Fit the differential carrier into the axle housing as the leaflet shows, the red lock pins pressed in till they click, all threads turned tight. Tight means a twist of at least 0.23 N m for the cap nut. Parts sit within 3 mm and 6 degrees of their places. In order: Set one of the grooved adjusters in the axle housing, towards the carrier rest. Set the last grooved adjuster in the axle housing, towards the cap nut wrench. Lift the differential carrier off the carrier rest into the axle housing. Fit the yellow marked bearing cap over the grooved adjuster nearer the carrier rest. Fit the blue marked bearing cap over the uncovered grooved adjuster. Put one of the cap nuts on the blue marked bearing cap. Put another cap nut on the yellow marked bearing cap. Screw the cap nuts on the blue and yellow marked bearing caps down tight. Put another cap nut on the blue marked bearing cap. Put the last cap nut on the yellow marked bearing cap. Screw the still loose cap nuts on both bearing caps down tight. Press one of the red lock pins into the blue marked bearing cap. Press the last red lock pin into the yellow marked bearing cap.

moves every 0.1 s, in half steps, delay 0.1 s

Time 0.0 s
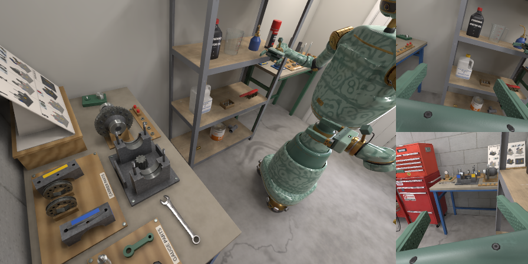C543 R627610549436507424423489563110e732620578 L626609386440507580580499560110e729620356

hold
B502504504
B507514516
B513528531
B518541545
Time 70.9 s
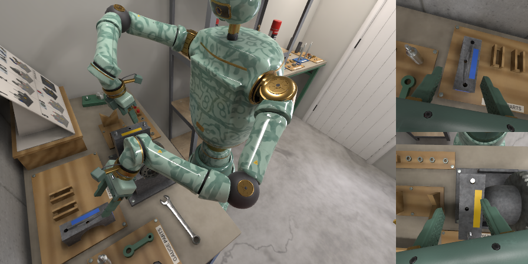C543 R444624391512597520586500449060e426554450 L436646310450578464442501581064e533608310

R494514540500404502500 L479520502
R494518538500404502500 L494506501
R494520538500404500500
R494520538498404500500
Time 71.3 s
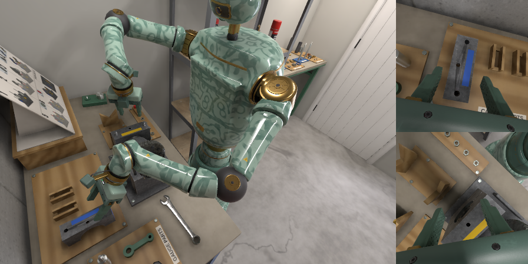C543 R442626398498597523600500509060e424559454 L432650310450579464442500581064e530609312

R494520538498404500500
R494520538498404500500
R495520536500404500500e490556561
R495520536500404500500
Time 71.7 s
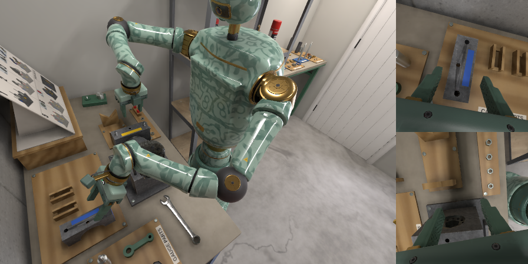C543 R441631407484598513564500577060e421571467 L432651310450579464442500581064e530609312

R494520538500404498500
R494518538500404498500
R494520538500404500500
R492520537500404500500
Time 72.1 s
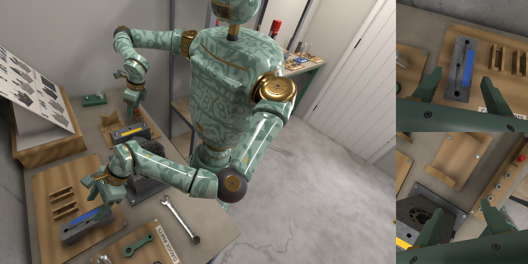C543 R440636414480598500499500600060e422582483 L432650310450579464442500581064e530609312

R492520537500402498500
R493520535502402498500
R493520535502404500500
R495520536502404500500
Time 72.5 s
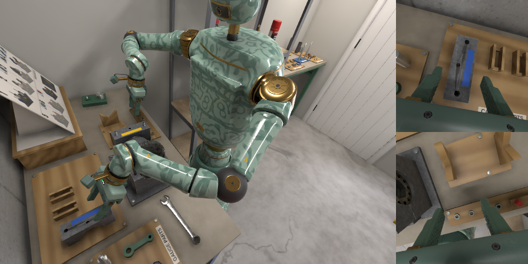C543 R438640421485598489442500581060e427588496 L432650310450579464442500581064e530609311

R496520538502404500500
R497518536502410500500
R498510522500442500500
hold
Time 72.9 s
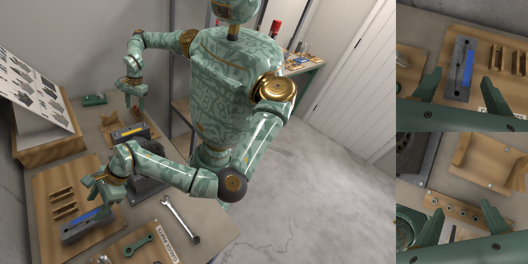C543 R437644429496599483402500521060e434589511 L432650310450579464442500581064e530609312

hold
hold
hold
hold
R500500500
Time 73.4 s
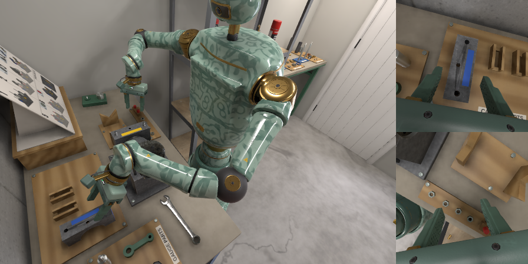C543 R437644429497598483402500518060e434589511 L432650310450579464442500581064e530609312

hold
R500500502
hold
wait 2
L486528491
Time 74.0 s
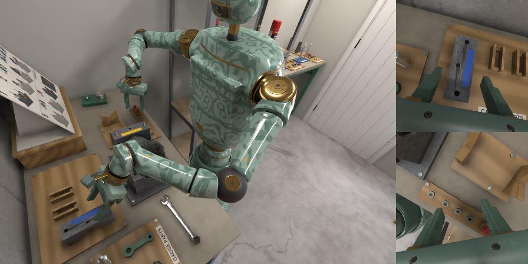C543 R437644429497598483402500518060e434589511 L432650310450579464442500581064e530609312

L471554482
L470560478
R500500500 L475548481
L486526489
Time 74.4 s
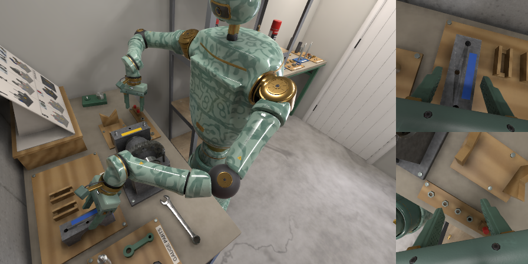C543 R437645429497598483402500518060e434589511 L427660307450579464442500581064e527611315

hold
hold
hold
L502500500500500500460
L502500500500500500460
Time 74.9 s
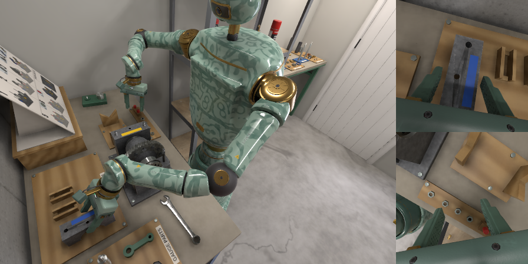C543 R437645429497598483402500518060e434589511 L426662306450579464442500581063e525611317

L502500500500500500460
L500500500500500500490
L500500500500500500490
L500500500500500500490
L502492500
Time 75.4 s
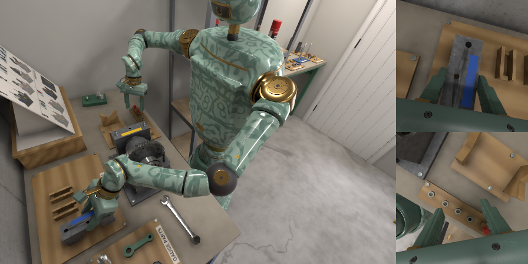C543 R437645430497598483402500518060e434589511 L426662306450579464442500581050e525611317

L502458500
L502416502
L502368509
L514342521
